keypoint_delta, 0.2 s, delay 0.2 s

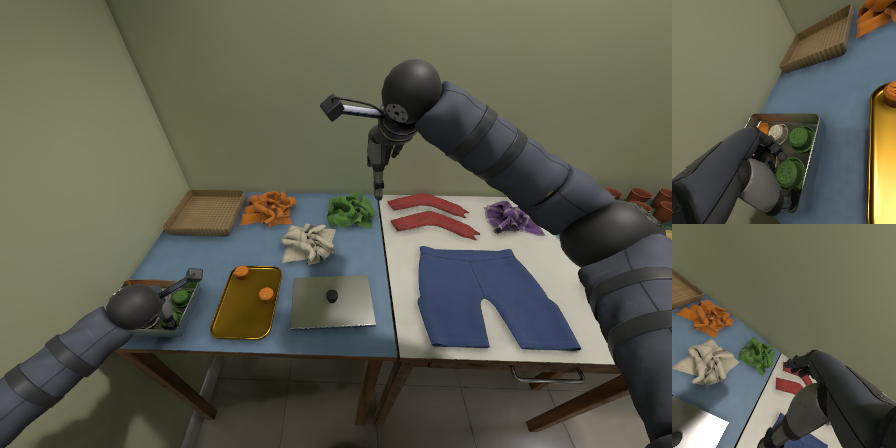R 81 311 472, 0 100 0, 1 0 100, 96, tips 15 -12 123, 21 106 124, 4 106 125, -13 107 122, -28 104 102. L -397 607 323, 0 100 0, 70 0 -72, 26, tips 15 -18 124, 15 -75 126, 7 -44 74, -10 -41 65, -22 -39 59. Base. Head 0 43. Camera 634, 0 68 73, 100 0 0

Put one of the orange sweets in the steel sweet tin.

L501477500497500503503500497t500500500i500500500m500500500r500501500l501500499
